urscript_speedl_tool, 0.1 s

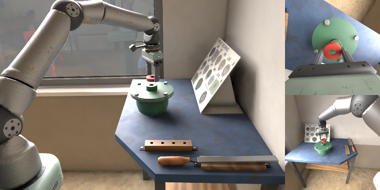R 27 377 1025, -1 100 0, -44 -1 90, 58. Camera 553, -2 41 91, 100 5 0

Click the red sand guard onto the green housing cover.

speedl(in_tool([0.005, 0.026, 0.067, 0.00, 0.00, 0.00]), a=5)
rq_move(143)
